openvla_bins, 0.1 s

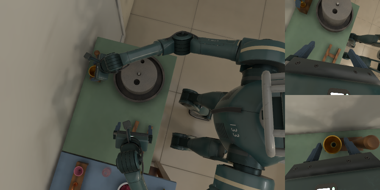R -227 -113 1017, -54 8 84, 10 -98 16, 72. L -32 127 840, 5 -36 93, 99 11 -1, 110. Base. Camera 1796, 1 -16 -99

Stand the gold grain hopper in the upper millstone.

128 128 129 128 128 128 167 128 128 128 128 128 128 255 128 128 128
